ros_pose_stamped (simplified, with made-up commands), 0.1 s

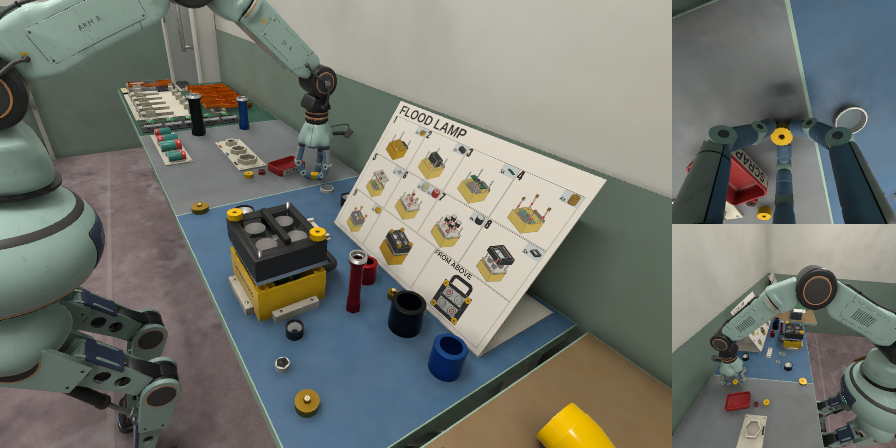R 591 18 16, 0 0 -100, -72 -70 0, 19, tips 0 -19 146, 13 8 145, -16 9 146. Base. Camera 124 -820 459, 46 71 -53, 85 -52 5
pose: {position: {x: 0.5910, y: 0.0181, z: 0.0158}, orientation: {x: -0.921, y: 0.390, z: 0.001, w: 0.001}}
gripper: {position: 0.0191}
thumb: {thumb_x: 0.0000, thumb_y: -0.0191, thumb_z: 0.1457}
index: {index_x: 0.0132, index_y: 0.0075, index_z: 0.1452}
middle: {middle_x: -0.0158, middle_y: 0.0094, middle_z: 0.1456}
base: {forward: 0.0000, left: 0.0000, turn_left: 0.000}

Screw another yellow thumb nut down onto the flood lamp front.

pose: {position: {x: 0.5898, y: 0.0164, z: 0.0328}, orientation: {x: -0.924, y: 0.382, z: 0.001, w: 0.001}}
gripper: {position: 0.0044}
thumb: {thumb_x: 0.0000, thumb_y: -0.0076, thumb_z: 0.1406}
index: {index_x: 0.0001, index_y: 0.0000, index_z: 0.1377}
middle: {middle_x: -0.0021, middle_y: 0.0007, middle_z: 0.1379}
base: {forward: 0.0000, left: -0.0001, turn_left: 0.000}
